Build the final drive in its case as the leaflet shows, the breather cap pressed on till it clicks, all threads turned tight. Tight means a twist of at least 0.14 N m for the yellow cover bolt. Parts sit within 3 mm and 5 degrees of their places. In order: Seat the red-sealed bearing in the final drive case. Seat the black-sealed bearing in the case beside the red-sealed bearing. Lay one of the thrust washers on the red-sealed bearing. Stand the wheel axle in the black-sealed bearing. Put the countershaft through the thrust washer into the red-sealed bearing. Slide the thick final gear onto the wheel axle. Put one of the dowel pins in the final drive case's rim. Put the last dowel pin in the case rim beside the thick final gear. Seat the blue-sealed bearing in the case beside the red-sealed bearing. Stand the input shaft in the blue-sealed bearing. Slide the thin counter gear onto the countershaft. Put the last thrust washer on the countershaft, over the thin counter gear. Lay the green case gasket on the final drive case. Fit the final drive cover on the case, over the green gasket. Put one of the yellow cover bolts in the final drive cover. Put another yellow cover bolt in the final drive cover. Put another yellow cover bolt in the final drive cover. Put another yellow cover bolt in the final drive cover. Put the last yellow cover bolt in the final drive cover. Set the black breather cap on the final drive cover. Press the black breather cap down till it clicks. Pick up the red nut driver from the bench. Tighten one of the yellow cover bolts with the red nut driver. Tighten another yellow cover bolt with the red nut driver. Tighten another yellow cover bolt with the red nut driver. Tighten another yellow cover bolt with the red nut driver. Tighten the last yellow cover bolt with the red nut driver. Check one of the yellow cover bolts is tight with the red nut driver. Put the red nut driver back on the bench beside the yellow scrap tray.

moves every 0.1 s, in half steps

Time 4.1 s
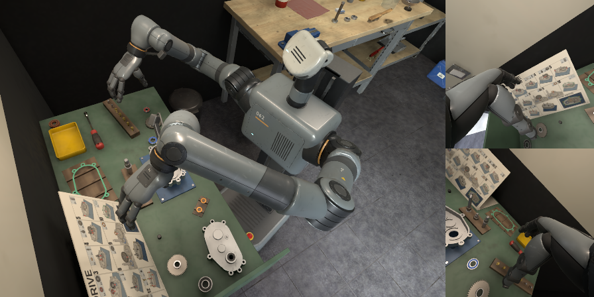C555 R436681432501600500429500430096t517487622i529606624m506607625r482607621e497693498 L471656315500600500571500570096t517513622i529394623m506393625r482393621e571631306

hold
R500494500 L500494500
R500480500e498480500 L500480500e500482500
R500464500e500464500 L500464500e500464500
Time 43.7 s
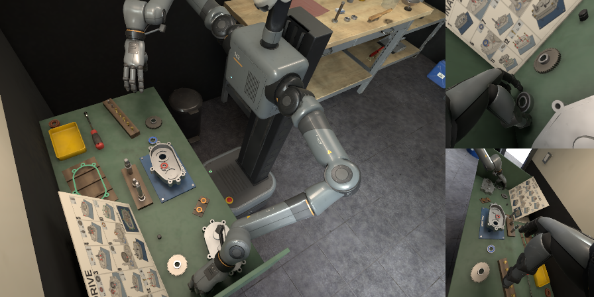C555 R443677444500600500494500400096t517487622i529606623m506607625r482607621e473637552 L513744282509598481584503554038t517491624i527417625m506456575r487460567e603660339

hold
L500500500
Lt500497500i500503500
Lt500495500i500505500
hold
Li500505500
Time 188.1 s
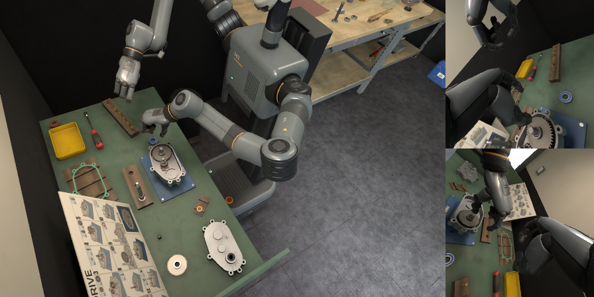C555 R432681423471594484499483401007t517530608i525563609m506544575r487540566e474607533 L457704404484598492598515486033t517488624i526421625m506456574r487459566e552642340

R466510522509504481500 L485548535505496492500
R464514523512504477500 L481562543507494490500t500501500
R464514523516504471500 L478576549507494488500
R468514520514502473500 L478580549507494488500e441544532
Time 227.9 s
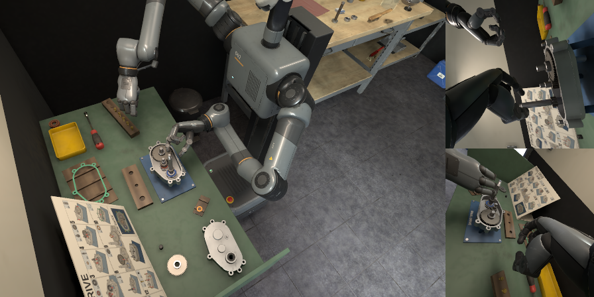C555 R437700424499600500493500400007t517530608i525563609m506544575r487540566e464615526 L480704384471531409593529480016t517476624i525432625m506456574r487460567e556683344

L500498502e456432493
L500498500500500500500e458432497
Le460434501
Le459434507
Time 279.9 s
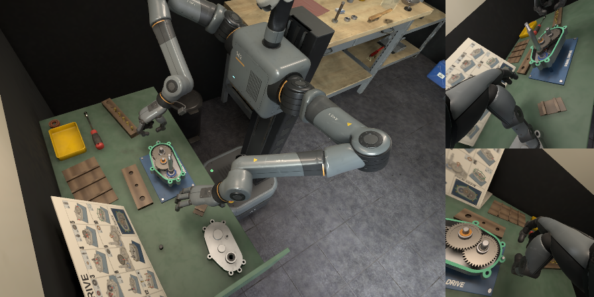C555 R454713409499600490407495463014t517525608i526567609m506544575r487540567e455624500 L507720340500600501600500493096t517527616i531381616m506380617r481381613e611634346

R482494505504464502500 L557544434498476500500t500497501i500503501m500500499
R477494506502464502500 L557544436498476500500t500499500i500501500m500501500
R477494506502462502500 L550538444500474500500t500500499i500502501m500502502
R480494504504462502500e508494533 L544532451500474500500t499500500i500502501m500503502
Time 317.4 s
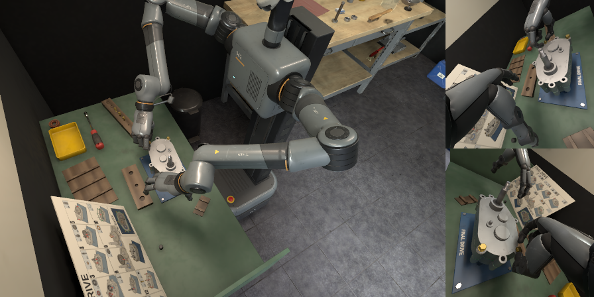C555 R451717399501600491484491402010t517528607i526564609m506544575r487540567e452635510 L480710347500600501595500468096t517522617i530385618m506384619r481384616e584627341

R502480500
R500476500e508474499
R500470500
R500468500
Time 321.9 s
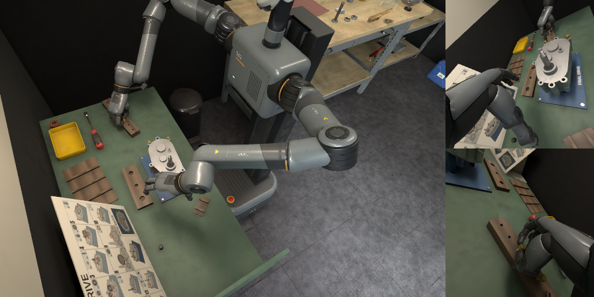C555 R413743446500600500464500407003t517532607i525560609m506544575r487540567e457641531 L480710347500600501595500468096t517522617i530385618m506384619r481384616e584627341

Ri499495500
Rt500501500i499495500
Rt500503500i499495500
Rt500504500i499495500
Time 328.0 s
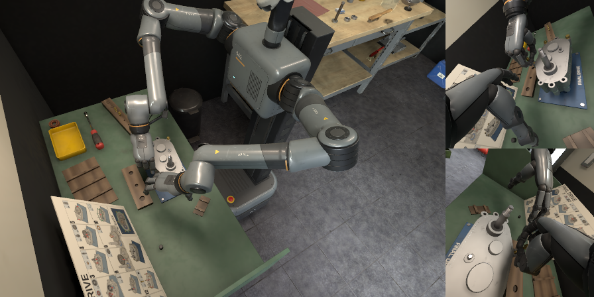C555 R457716374500600497519497402000t517538607i524550608m506544567r487542560e454635482 L480709347500600501595500468096t517522617i530385618m506384619r481384616e584627341

R498518504490502493500
R500516502t501500500i500502500m500500502r500499502
Rt501495501i501511501m500499505r500499505
R496506498500500500500t501491501i501515501m500500506r500499506
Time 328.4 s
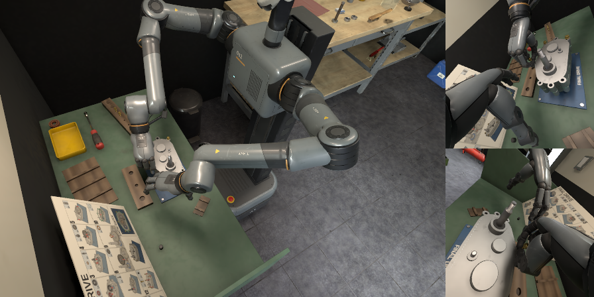C555 R458718375503600493518493402000t517536607i524551608m506544568r487541561e453637484 L480709347500600501595500468096t517522617i530385618m506384619r481384616e584627341

Ri501514501m500500506r500499505
R500500500m500500505
Ri500503500
hold
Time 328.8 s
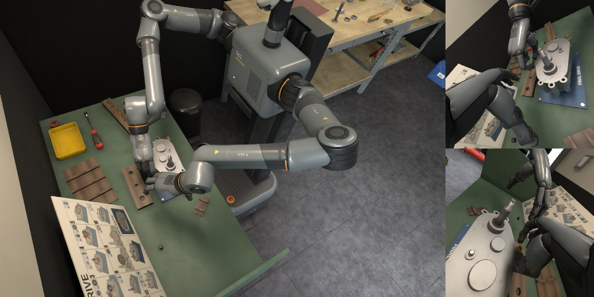C555 R457718375503600493518492402009t517528608i526565609m506544575r487540566e453638484 L480710347500600501595500468096t517522617i530385618m506384619r481384616e584627341

R500498500
R500494500
R500488500
R500484500
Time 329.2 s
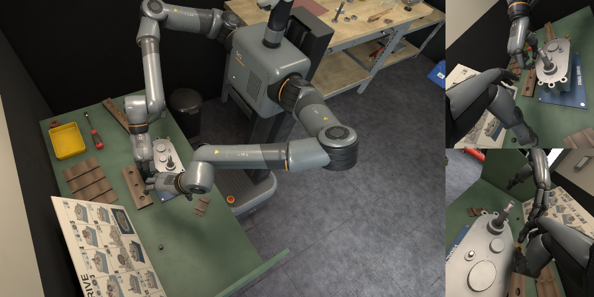C555 R457717375503600493518492402010t517528608i526565609m506544575r487540566e453637484 L480710347500600501595500468096t517522617i530385618m506384619r481384616e584627341

R500480500
R500474500
R500470500
R500468500
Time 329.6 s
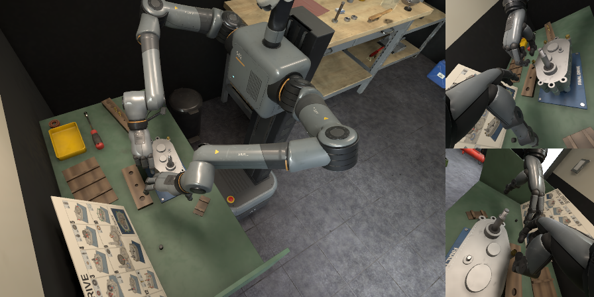C555 R457712375503600493518492402010t517528608i526565609m506544575r487540566e453635486 L480710347500600501595500468096t517522617i530385618m506384619r481384616e584627341

R500470500
R500482502
hold
hold
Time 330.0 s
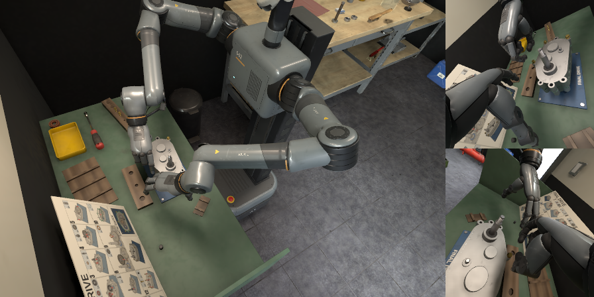C555 R457708375503600493518492402010t517528608i526565609m506544575r487540566e453634487 L480710347500600501595500468096t517522617i530385618m506384619r481384616e584627341

hold
R495504510t500499500 L502492494500502500500
R488506521500504500500 L505484484
R479510535500508500500e500488530 L508474473500504500500
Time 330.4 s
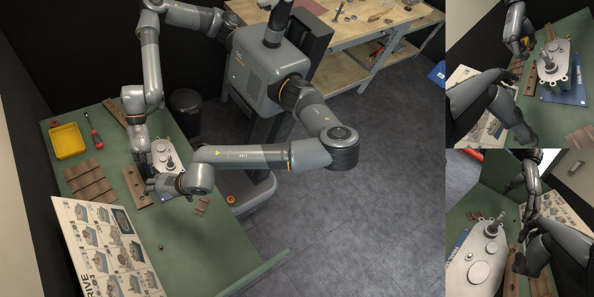C555 R455709378503600493516492402010t517528608i526565609m506544575r487540566e453634489 L481707344500600501594500466096t517522617i530385618m506384619r481384616e585627341

R470514548502510500500e499488536 L511466465
R463518561502512500500e498490548 L515458455500504498500
R457522571502514500500e500490556 L516450447498506498500
R450524578502518498500 L516448443500506500500
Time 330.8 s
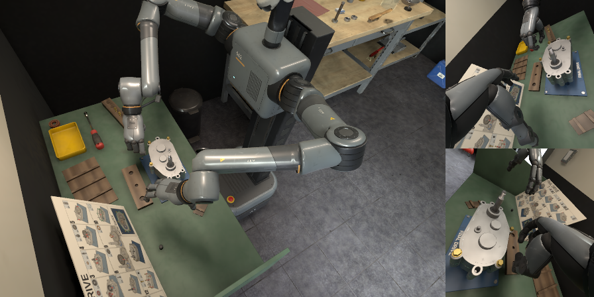C555 R446713392502600494507494400010t517527608i526565609m506544575r487540566e453631499 L484698334500600500593500463096t517522617i530385618m506384619r481384616e588627341

R448526582504518498500 L516448445500504500500
R448528582504518500500 L514456453500504500500
R448526582504516500500e508500557 L511464461500504500500e498492502
R448526582504516500500e510500555 L508474471
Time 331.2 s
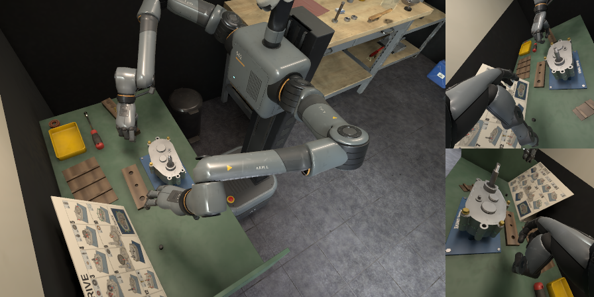C555 R434719410502600496493496400010t517527608i526565609m506544575r487540566e454632512 L487689324500600501592500460096t517522617i530385618m506384619r481384616e590627342

R448526582502516500500e512502555 L505482480500502498500
R450528584502516500500 L505492490
R448526584504516500500
R448526582504516502500 L500500500
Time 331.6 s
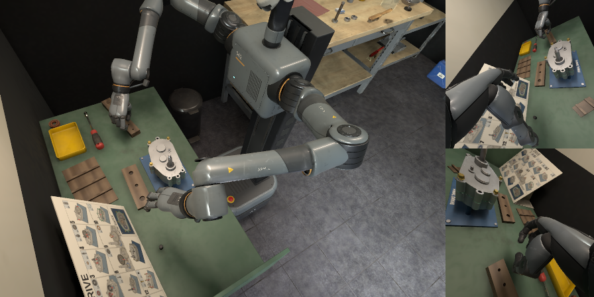C555 R423725428501600498481498402010t517527608i526565609m506544575r487540566e456633524 L488687322501600501591500459096t517522617i530385618m506384619r481384616e589626342

R448524582504518502500
R450524578502518500500e514504533
R454524573502516500500e512504527
R459518561502512502500e510502521
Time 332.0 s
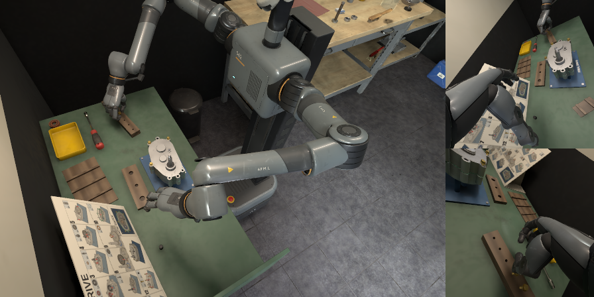C555 R412730445500600499469499405010t517527608i526565609m506544575r487540566e459635532 L487687322501600501591500459096t517522617i530385618m506384619r481384616e589626342

R468516552502510500500e509502517
R477510534502508500500e505506512
R484508525502506500500e503504508
R491504513
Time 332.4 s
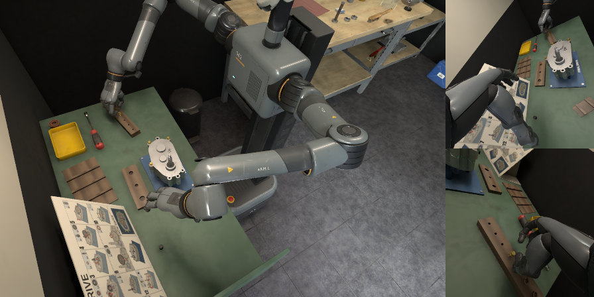C555 R407732452500600500464500407010t517527608i526565609m506544575r487540566e460636535 L487687322501600501591500459096t517522617i530385618m506384619r481384616e589626342

hold
hold
hold
R502510500
R502522500
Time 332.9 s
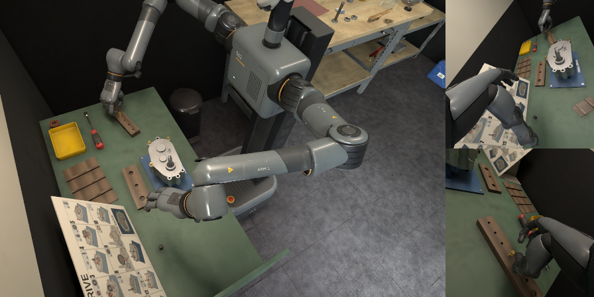C555 R407733452500600500464500407010t517527608i526565609m506544575r487540566e460636535 L488687322501600501591500459096t517522617i530385618m506384619r481384616e589626342

R500530500
R500532502
R500528500
R502522500
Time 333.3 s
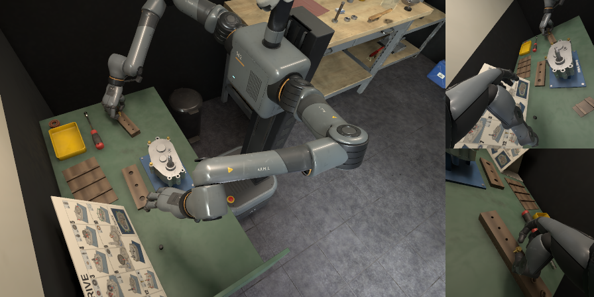C555 R408740452500600500464500407010t517527608i526565609m506544575r487540566e458639533 L487687322501600501591500459096t517522617i530385618m506384619r481384616e589626342

R500516500
R500514500
hold
hold
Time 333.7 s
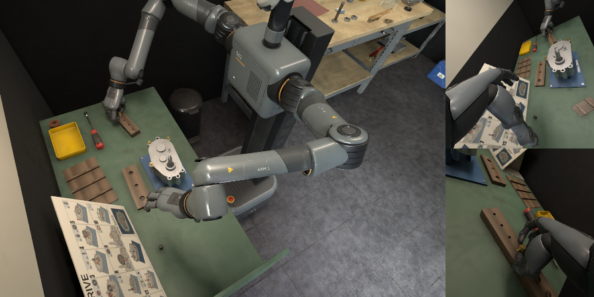C555 R408743452500600500464500407010t517527608i526565609m506544575r487540566e458640532 L487687322501600501591500459096t517522617i530385618m506384619r481384616e589626342

hold
Rt500505500i499495500
hold
hold
Ri499495500
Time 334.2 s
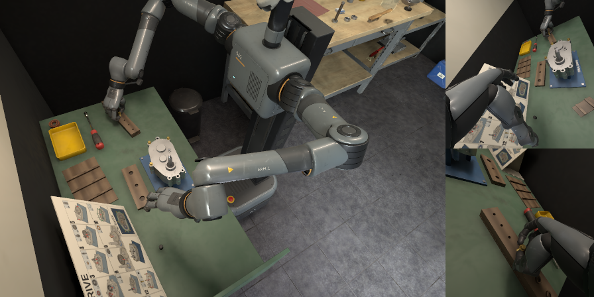C555 R408742452500600500464500407004t517532608i525560609m506544575r487540566e458640532 L488687322501600501591500459096t517522617i530385618m506384619r481384616e589626342

hold
Rt500502500i499495500
Rt500503500i499495500
Rt500504500i499495500
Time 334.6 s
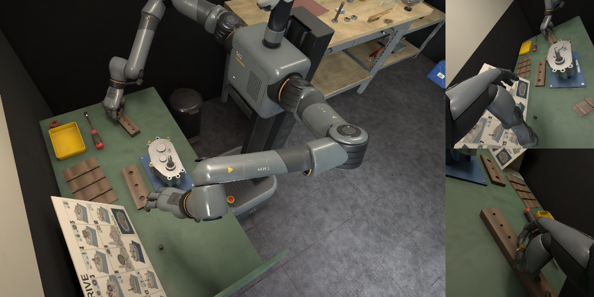C555 R408742452500600500464500407000t517534608i525555609m506544575r487540566e458640532 L488687322501600501591500459096t517522617i530385618m506384619r481384616e589626342

Rt500504500i499496500
Rt500500499i500499499
Rt501502498i500498498m500500498r500500499
Rm500500497r500500497
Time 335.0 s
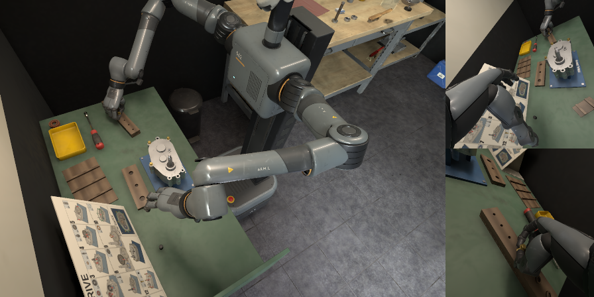C555 R408742452500600500464500407000t517535607i524553609m506544575r487540566e458640532 L488687322501600501591500459096t517522617i530385618m506384619r481384616e589626342

Rt501504499i500497499
Rm500500497r500500497
R500498502m500500497r500500497
R500492502m500500497
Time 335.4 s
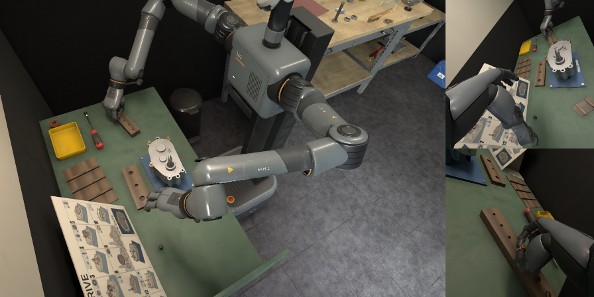C555 R408742452500600500464500407000t517536608i524553609m506544571r487540562e458640532 L488687322501600501591500459096t517522617i530385618m506384619r481384616e589626342

R500486500i500497498m500500497r500501498
R500482500
R502482500
R502482500
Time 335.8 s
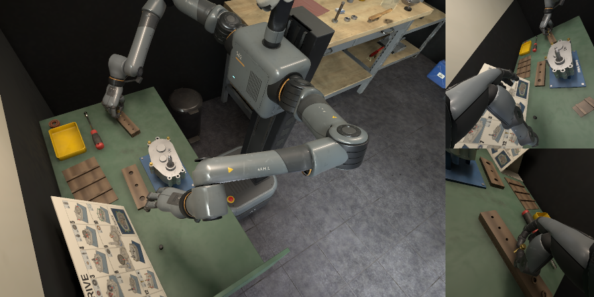C555 R408739452500600500464500407000t517536608i524552609m506544568r487541561e459639533 L488687322501600501591500459096t517522617i530385618m506384619r481384616e589626342

R500480500
R500478500
R500472500
R500468500
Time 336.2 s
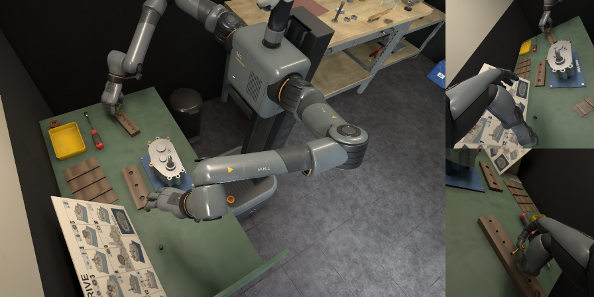C555 R408734452500600500464500407000t517536608i524552609m506544568r487541561e460637535 L487687322501600501591500459096t517522617i530385618m506384619r481384616e589626342

R500474500
hold
R500496500
hold
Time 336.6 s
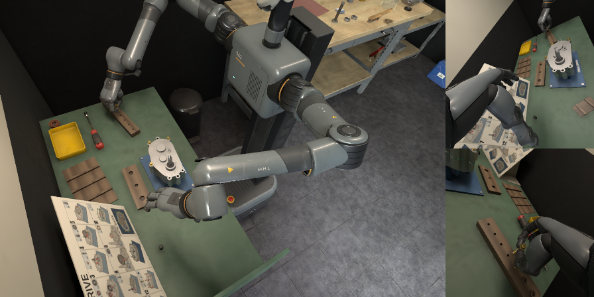C555 R408731452500600500464500407000t517536608i524552609m506544568r487541561e461636536 L487687322501600501591500459096t517522617i530385618m506384619r481384616e589626342

hold
R505492490502498502500e499490492
R510484477502494502500
R515474463500490500500
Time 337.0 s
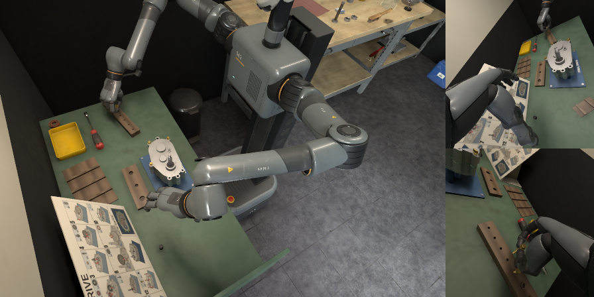C555 R409728449499600501467500406000t517536608i524552609m506544568r487541561e461635535 L488687322501600501591500459096t517522617i530385618m506384619r481384616e589626342

R520466451500488500500
R525456438502484502500
R527448428502480502500
R532444420502478502500e487482461
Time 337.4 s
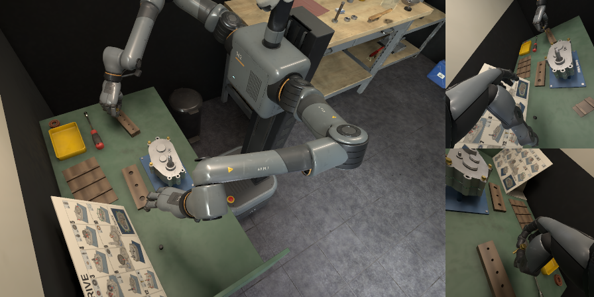C555 R414718435498600501479501402000t517536608i524552609m506544568r487541561e459633530 L487687322501600501591500459096t517522617i530385618m506384619r481384616e589626342

R534440416502478502500e485480453
R535444414502476502500e486484449
R535450412500476502500e484490443
R537464407500476502500e483496433
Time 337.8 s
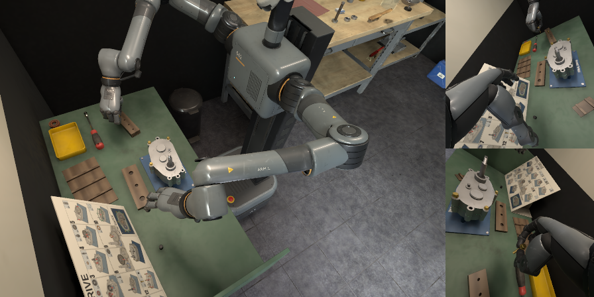C555 R422706416496600501497501400000t517536608i524552609m506544568r487541561e456629519 L488687322501600501591500459096t517522617i530385618m506384619r481384616e589626342

R541478405502478500500e484500425
R549490407502478500500e488502425
R561496412502478502500e493502429
R572502421502480502500e499500436
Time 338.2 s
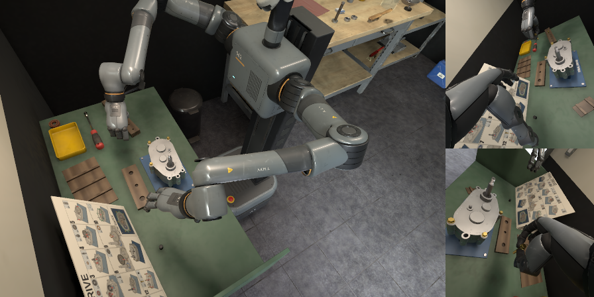C555 R434705396495600503514504401000t517536608i524552609m506544568r487541561e453629503 L487687322501600501591500459096t517522617i530385618m506384619r481384616e589626342

R579502430500480502500e503498440
R581504434500478502500e503502436
R583510434502476502500e505508434
R583514432502476502500e507514428
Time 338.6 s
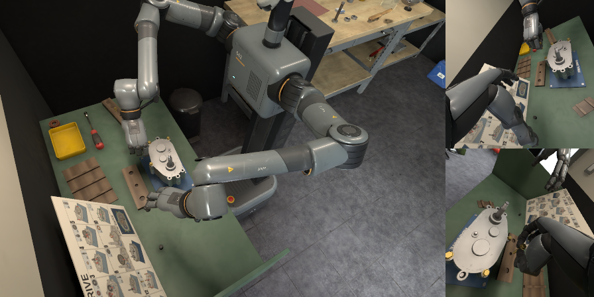C555 R452707381493600503531505405000t517536608i524552609m506544568r487541561e454630488 L488687322501600501591500459096t517522617i530385618m506384619r481384616e589626342

R581516432502478502500e514512427
R579514436502480502500e517512429
R575512439502480500500e519518431
R564512449502482500500
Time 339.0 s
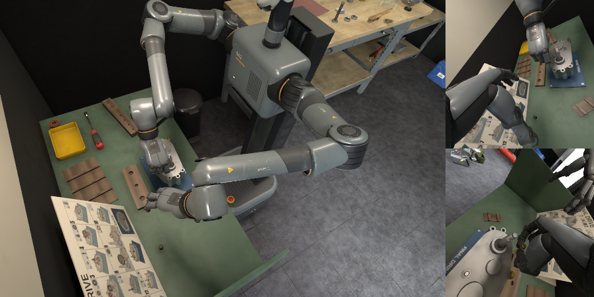C555 R469710367491600505545508411000t517536608i524552609m506544568r487541561e458633473 L488687322501600501591500459096t517522617i530385618m506384619r481384616e589626342

R551510458500486502500
R534510470500490502500
R521512484500494500500
R511508493
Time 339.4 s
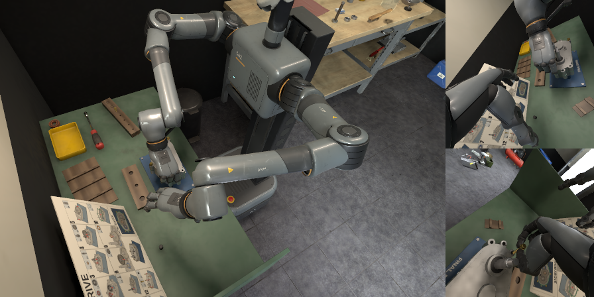C555 R476712362491599505551509414000t517536608i524552609m506544568r487541561e461637465 L488687322501600501591500459096t517522617i530385618m506384619r481384616e589626342

hold
hold
hold
R498504502
R498508502
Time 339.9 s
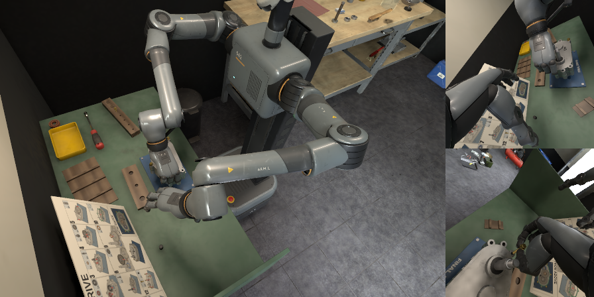C555 R476713362491599504551508414000t517536608i524552609m506544568r487541561e461637464 L488687322501600501591500459096t517522617i530385618m506384619r481384616e589626342

R498508502502500500500
R500506500
hold
R502502500
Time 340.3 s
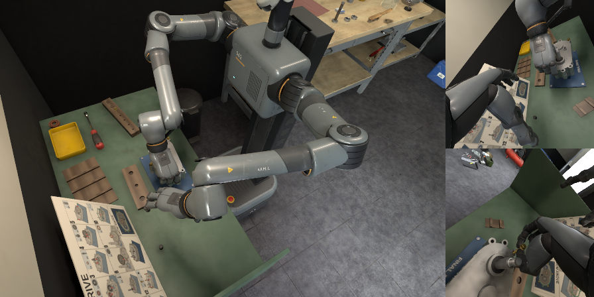C555 R476714362491599505551509414000t517536607i524552608m506544568r487541561e461638464 L487687322501600501591500459096t517522617i530385618m506384619r481384616e589626342

R502502500498500500500t500502499i500497499m500500499r500501499
R502502500496500498500i500498499
R500502502494500494500m500500501r500500501
R496504504493500489500
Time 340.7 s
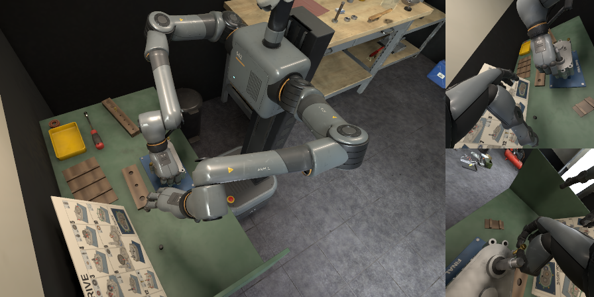C555 R476715362493600503551506414000t517536607i524552609m506544567r487542560e460639465 L488687322501600501591500459096t517522617i530385618m506384619r481384616e589626342

R494506504489500485500i500498499
R494512504487500483500i500498499e484528523
R496516504489500487500
R498516504493500491500
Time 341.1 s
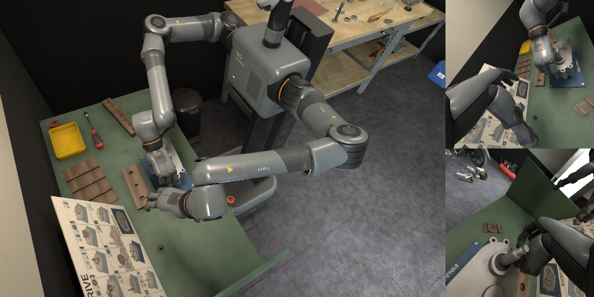C555 R476717362503600494551494414000t517536607i524552609m506544569r487541561e457645469 L487687322501600501591500459096t517522617i530385618m506384619r481384616e589626342

R500512502t500501500i500501500m500500502r500500501
Rt500499500i500503500
Rt500498500i500504500r500500501
Rt500496500i500506500m500500501r500499502
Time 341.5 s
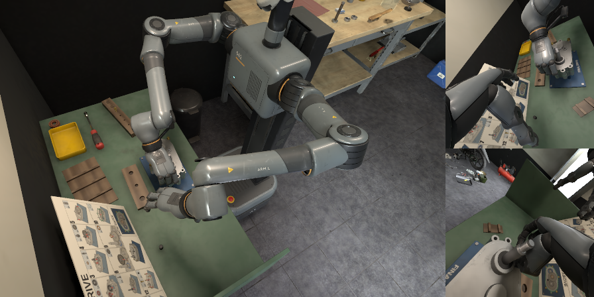C555 R476718362505600493551492414000t516535607i525554609m506544570r487541562e457646470 L488687322501600501591500459096t517522617i530385618m506384619r481384616e589626342

Rt501491500i501510500m500500503r500499503
Rm500500503r500499503
Rt501495500m500500503r500500503
Rt500499500
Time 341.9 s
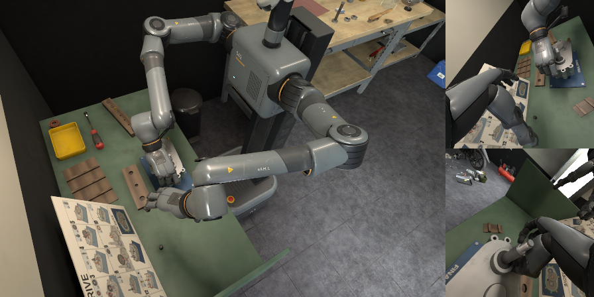C555 R476718362505600493551492414010t517527607i525564609m506544573r487540565e457646470 L488687322501600501591500459096t517522617i530385618m506384619r481384616e589626342

R500494500
R500488500m500500501
R500482500
R500480502
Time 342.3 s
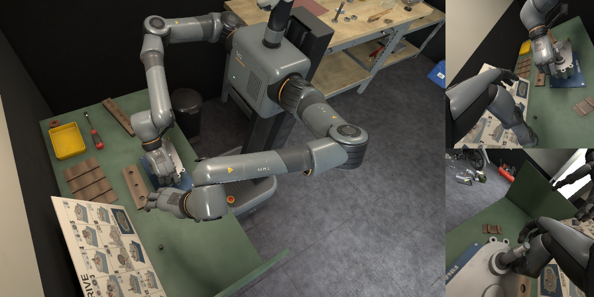C555 R476716362505600493551492414010t517528607i526564609m506544575r487540567e457646470 L487687322501600501591500459096t517522617i530385618m506384619r481384616e589626342

R500476502
R500472500
R500468500
R502470500
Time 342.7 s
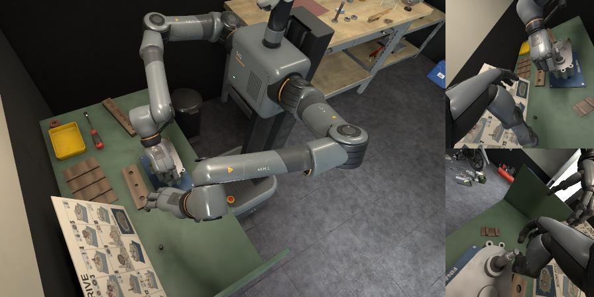C555 R475710362505600493551491414010t517528607i526564609m506544575r487540567e456643471 L488687322501600501591500459096t517522617i530385618m506384619r481384616e589626342

R502482500
hold
hold
hold
